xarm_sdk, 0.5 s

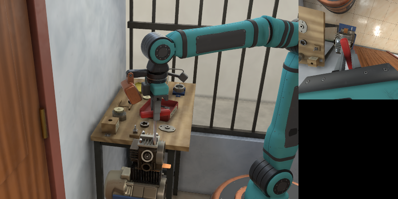R 565 181 211, 0 1 -100, -27 96 1, 18. Base. Camera 590 1138 712, 0 -91 -42, -100 -1 3
arm.set_servo_cartesian([564.6, 180.5, 211.5, 179.6, 0.0, -164.4])
arm.set_gripper_position(136)
base.move(0.0, 0.0, 0.0)

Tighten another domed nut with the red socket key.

arm.set_servo_cartesian([563.4, 177.7, 210.1, 180.2, 0.0, -236.6])
arm.set_gripper_position(1)
